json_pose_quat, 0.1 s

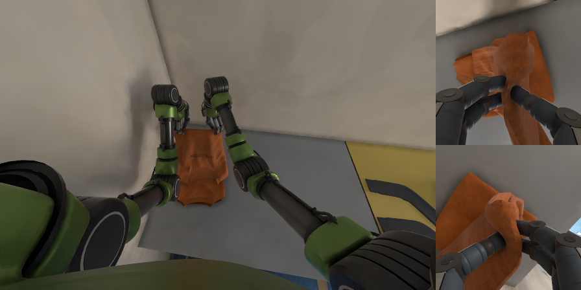R 582 90 284, -29 -22 -93, -58 -73 36, 4, tips 0 -9 141, 12 12 144, -12 12 145. L 560 253 288, -16 7 -98, 93 -32 -18, 2, tips 0 10 142, 12 -10 144, -12 -10 144. Base. Head 8 56. Camera 106 11 879, 55 8 -83, 14 -99 0
{"right": {"position": [0.582, 0.090, 0.284], "rotation": [0.157, 0.925, -0.333, -0.100], "gripper": 0.004, "thumb": [0.000, -0.009, 0.141], "index": [0.012, 0.012, 0.144], "middle": [-0.012, 0.012, 0.145]}, "left": {"position": [0.560, 0.253, 0.288], "rotation": [0.074, -0.811, -0.579, 0.048], "gripper": 0.002, "thumb": [0.000, 0.010, 0.142], "index": [0.012, -0.010, 0.144], "middle": [-0.012, -0.010, 0.144]}, "base": [0.000, 0.000, 0.000], "head": [0.140, 0.978]}

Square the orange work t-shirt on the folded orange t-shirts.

{"right": {"position": [0.571, 0.088, 0.306], "rotation": [0.170, 0.927, -0.322, -0.093], "gripper": 0.000, "thumb": [0.000, 0.013, 0.128], "index": [0.012, -0.006, 0.136], "middle": [-0.012, -0.008, 0.136]}, "left": {"position": [0.547, 0.252, 0.311], "rotation": [0.035, -0.810, -0.584, 0.020], "gripper": 0.000, "thumb": [0.000, -0.013, 0.129], "index": [0.012, 0.009, 0.135], "middle": [-0.012, 0.009, 0.135]}}
